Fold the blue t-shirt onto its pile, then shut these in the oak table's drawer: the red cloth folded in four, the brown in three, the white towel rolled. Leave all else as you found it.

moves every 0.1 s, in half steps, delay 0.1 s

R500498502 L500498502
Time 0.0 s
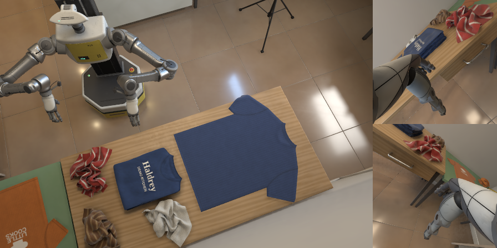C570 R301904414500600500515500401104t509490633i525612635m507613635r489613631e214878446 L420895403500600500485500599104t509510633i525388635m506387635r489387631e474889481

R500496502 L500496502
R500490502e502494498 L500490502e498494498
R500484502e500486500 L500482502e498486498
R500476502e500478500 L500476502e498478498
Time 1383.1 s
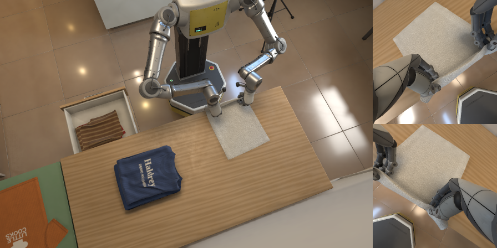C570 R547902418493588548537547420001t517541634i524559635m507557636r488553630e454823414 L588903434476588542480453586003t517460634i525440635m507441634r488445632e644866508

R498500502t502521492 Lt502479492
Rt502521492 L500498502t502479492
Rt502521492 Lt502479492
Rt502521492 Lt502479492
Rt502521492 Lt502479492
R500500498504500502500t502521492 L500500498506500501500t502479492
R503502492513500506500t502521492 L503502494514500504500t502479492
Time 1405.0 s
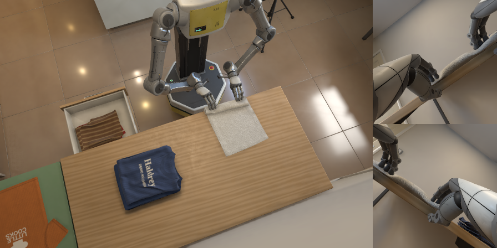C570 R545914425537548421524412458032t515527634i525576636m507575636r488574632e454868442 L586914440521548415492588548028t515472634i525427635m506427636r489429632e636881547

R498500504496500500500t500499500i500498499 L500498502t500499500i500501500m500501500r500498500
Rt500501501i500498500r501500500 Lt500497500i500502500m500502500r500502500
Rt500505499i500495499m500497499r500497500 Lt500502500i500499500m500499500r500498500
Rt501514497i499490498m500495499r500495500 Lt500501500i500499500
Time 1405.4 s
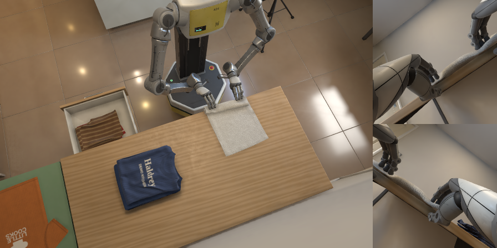C570 R545914426538544419523410462029t515528634i525574635m507573635r489572632e455869443 L586914440521544413494590544024t515470634i525429635m506429635r489429631e635881547

Rt500500501i500499500m500499500r500500499
Rt499496501r500502499
R500500502r500503499
Rr500502500
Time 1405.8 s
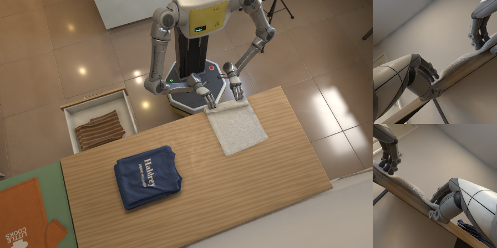C570 R545914426538544419523410462024t516532634i525572635m507572635r489572631e455869443 L586914440521544413494590544026t515471634i525428635m506428635r489428631e635881547

L498496502t500501500i500499500m500499500r500499500
Rr500499500 L498490504502500500500
Rm499499500r500499500 L497484506504500500500
L497480506504500500500
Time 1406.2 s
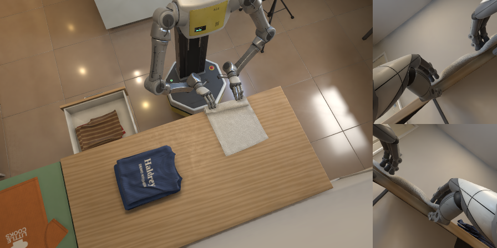C570 R545914426538544419523410462027t515530634i525573636m507573635r489573631e455869443 L586913441521545413493589545027t515471634i525428635m506427635r489427631e636881547

Rm499498500 L499482506504500500500t499504500i500496500m500496500r500496500
L500484502e510492497
L500486498502500502500
Ri499499499m501498499 L501486494504500502500
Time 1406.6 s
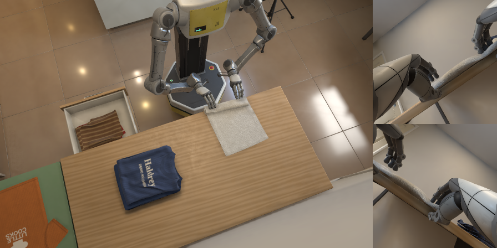C570 R545914426538544419523410462026t515530634i525573636m506572636r489573631e455869443 L586910441521548415493588547033t515474634i525425635m506424635r489424632e637880548

L501486494506500503500t499503500i500497500m500497500r500497500
L503492492512500503500t499505500i500495500m500495500r500495500
L503496490516500504500i500496500m500496500r500496500
Ri500498500 L503498490517500506500
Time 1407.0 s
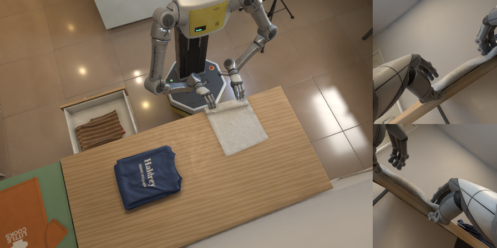C570 R545914426538544419523410462026t515530634i524573635m507572635r489573631e455869443 L586908440520553418491585552040t514477634i525421635m506421635r489420632e638879548

L503498490517500506500
L503498490515500506500
L503502492513500506500i500499500m500499500r500499500
Ri501498500 L500510496
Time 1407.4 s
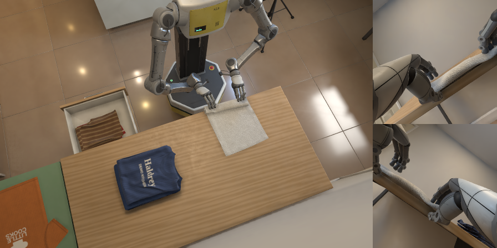C570 R545914426538544419523410462026t515530634i524572635m507572635r489573631e455869443 L587908437517564425487577563044t514480634i525419635m506419635r489418632e639878548

L500516500500500500500
L500518502
L500520502498500498500
L500520502
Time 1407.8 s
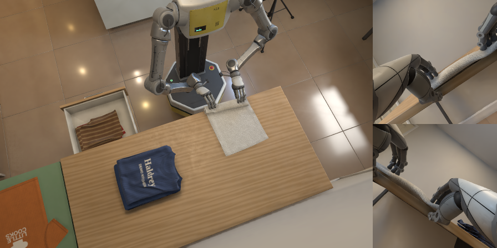C570 R545914426538544419522410462026t515530634i525572635m507572635r489573631e455869443 L587912437516566427487575565046t514480634i525418635m506418635r489417632e638879548

L498516504496500500500t500498500i500502500m500503500r500503500
Ri499498500 L497508506492500499500t501494500i500506500m500507500r500505500
L497502508490500497500t501491500i500510500m500510500r500505500
Rm499499500 L497500508489500495500t500498500i500501500m500501499r500504500
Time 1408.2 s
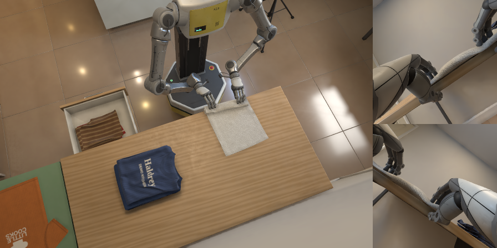C570 R545914426538544419522410462026t515530634i525572636m507572635r489573631e455869443 L587915437517563425487577562043t514478634i525418635m506419636r489420632e637880548

Ri500499500 L497500510489500495500t500492499i499505499m500503499r500505500
L497500510488500497500t500501501i500503500m500504500r500502500
L497500508488500497500t500498500i500505500m500505500r500504500
Ri500499499m500499499 L497500508488500497500t500499501i500504500m500505500
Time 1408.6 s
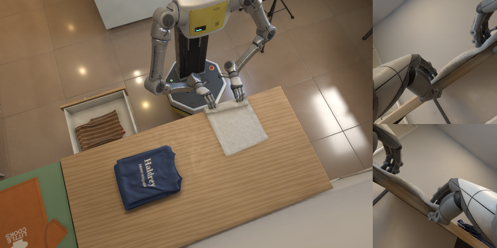C570 R545914426538544419523410462026t515530634i525572636m506572636r489573631e455869443 L587914439519555419490584554031t515472634i525424635m506424636r489425632e636880548

L497498508488500497500t500495499m500502499r500505500
L497498508489500495500t500501500i500501500m500501500r500501500
L497498508490500497500t500499500i500502500m500501500r500501500
L498500504494500497500t500493498i499505499m500503499r500503500
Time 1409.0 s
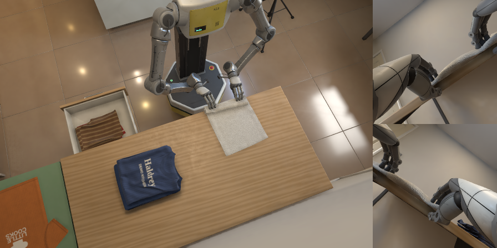C570 R545914426538544419523410462026t515530634i525572635m506572635r489573631e455869443 L586914440521548415493588547026t515469634i525426635m506427635r489429632e636881547

L498500502t500501500i500501500m500501500r500500499
Rm501498500 L500498502500500500500t500502500i500501500m500501500r500499500
Ri500498500 L500498502t499504501
hold
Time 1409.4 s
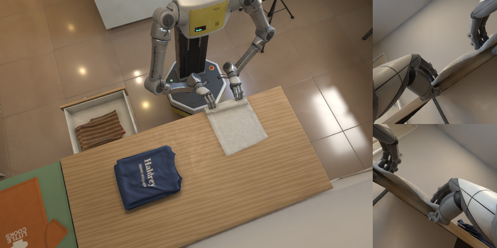C570 R545914426538544419523410462026t515530634i525572635m506572635r489573631e455869443 L586914440521545413494589545025t515469634i525428636m506428635r489429631e635881547

Rt500502500i500497500m500497500r500497500e493504505 Lt500499501i500503500m500503500r500503500
R500498500t501504500i500495500m500495500r500495500 L500496500498500500500t501496500i500505500m500505500r500504500
R500496500498500500500e489506509 L500494500496500500500t500497500i500502500m500501500r500505500
R500494498t499500500i500498499m500499499r500496500e488508513 L500494500t501490498i499506499m500503499r500505500
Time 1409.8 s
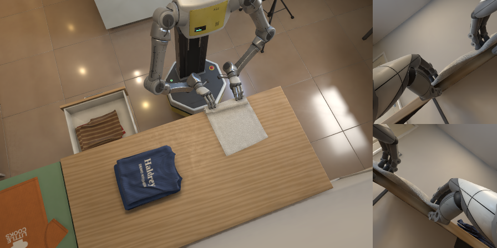C570 R545913426538544419522410462023t515531634i525571636m507571636r489571631e454870444 L586914440521545413494589545023t515469634i525430636m506430636r489431632e635881547

R498496500t500505499i499496499m499497499r500494500e489506511 L500494500498500498500t500498500i500504500m500503500r500502500
R498496500t500500501i500497500m500497500r500498500 L500494500500500500500t500497500i500506500m500505500r500504500
R500496500502500500500t500503500i500496500m500495500r500496500 L498494500502500500500t500498501i500506500r500506500
R500496500504500500500t500502501i500495500m500495500r500494500 L498496502504500500500i500507499m500505500
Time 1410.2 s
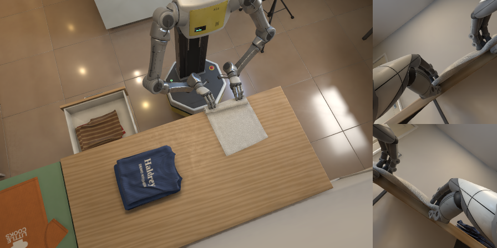C570 R545913426538543418522410463017t516535634i525568635m506568635r489566632e452871445 L586913440521544413494590543015t516465634i525433636m506434635r489435632e635881547

R498496502506500501500t501505500i500494500m500494500 L500496502504500502500t501495500i500508499m500505500r500506500e506496497
R498496502m500494500r500493499 L500496502504500502500t501493500i500506499m500505500r500506500
R500496500504500502500t501506499i500493499m500493499r500493499 L500496500504500500500t501492499i499503499m500506499r500506500
R500498500502500502500t501507500i499492499m500492499r500493499 Lt502491499m500506500r500507499
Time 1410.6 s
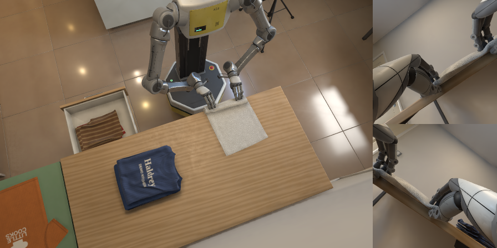C570 R545912426538546420523411460012t516536635i525564636m507565637r489562632e451870445 L586912440521546414493589546010t516464635i526437637m507439636r489442632e636880547

R500496502504500500500t501503499i499492499m500497498r500493499 L500496500504500500500t502490499m500506500
R500492500514500504500t501508498i499494498m499495498r500495499 L500492500514500504500t501495499m500506500r500504499
R500488498523500509500t502518494i498489496m499491496r500494499 L502488498523500509500t502487496i499507498m500504498r500502499
R500486498525500509500t503526491i497485494m499489496 L500486498525500509500t503478492i498512496m499507496r500502499
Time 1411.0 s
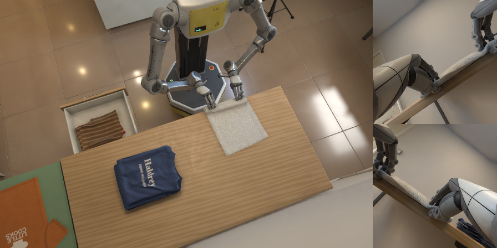C570 R545911425537551422525414455010t516535635i525561637m507563636r488557633e450869444 L586911440520551417492586551005t516462636i525438636m507442637r489447632e637880548

R500484498527500509500t503527490e486478482 L500484498525500509500t504471489i498515495m499508495
R500484496527500509500t503526491e486476480 L500484498525500509500t503473490
R502484498527500509500t503525491e488478484 L500486498525500509500t503473490
R500484496525500509500t503525491e490478485 L500486498525500509500t503473489
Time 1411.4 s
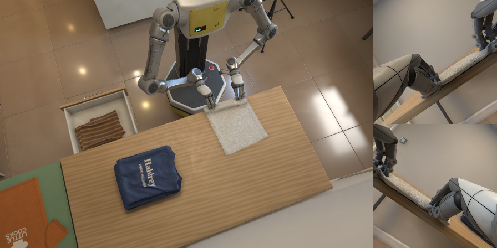C570 R545909425532568434531427439005t516538635i525558636m506560636r488555633e446864441 L587909439516568429486573567001t517459635i525442635m506442636r489448631e639879550

R500486496525500509500t503525491e490478483 L500484496527500509500t503473489
R501486494527500509500t503525491e492476481 L503486494527498509500t503473489
R503486492529500510500t503525491i498487495m500491497e494474479 L503488494527498509500t503473489
R503488492529500510500t503525491e496474479 L501488492527500509500t503473489
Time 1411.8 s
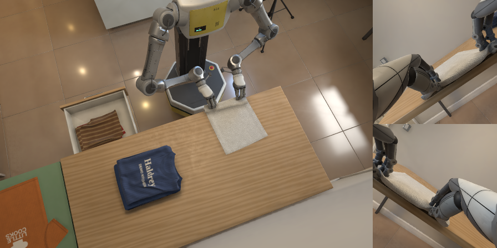C570 R545906424527582450535443426005t516538635i525558636m506560636r488554632e444859437 L587907439510582444481557580000t517459636i525443635m506443636r489448631e640878548

R503488492527500509500t503525491e498474480 L501490492529500510500t503473489
R503486492527500509500t503526490i497487495m499491496r500498499e501472478 L503490494529500510500t503473489
R503488492529500510500t503526490e503470476 L503488494529500510500t503473490
R503488492529500510500t503526490e505466474 L503488492529500508500t503473490
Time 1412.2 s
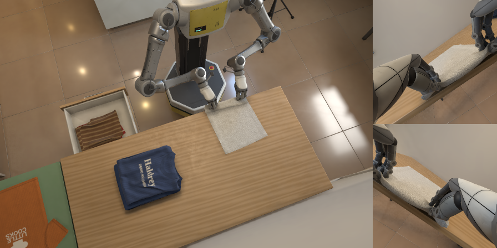C570 R546905423520593469539463415004t516538635i525557636m507559636r488553632e443853432 L587906438503593463478537590000t517459636i525443635m506443636r489448631e643876541

R503488492527500511500t503527490 L503490492529500508500t503473490
R503488490527500511500t503527490 L501490492529500510500t503473489
R503490490527500509500t503527490 L503490492527500509500t503473489
R503492490527500509500t503527490 L503492492527500509500t503472489m500508497
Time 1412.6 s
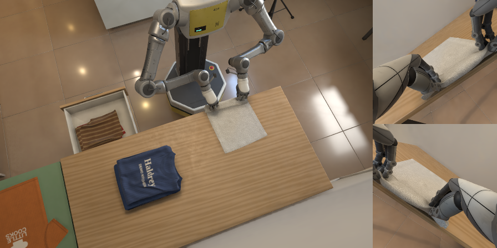C570 R546903421513599490541485410004t516537635i525557636m507558636r488553632e444846427 L588904436496599484476514596000t517460636i525443635m506443635r489448631e645873531

R503494488527500509500t503527490e511462475 L503496490527500509500t503472489e510478453
R503494488525500509500t503527490e511460475 L503496490525500509500t503472489e510478453
R503496488525500509500t503527490e513464477 L503496490525500507500t503472489
R503496488525500509500t503527490e515466480 L503496490525500507500t503472489
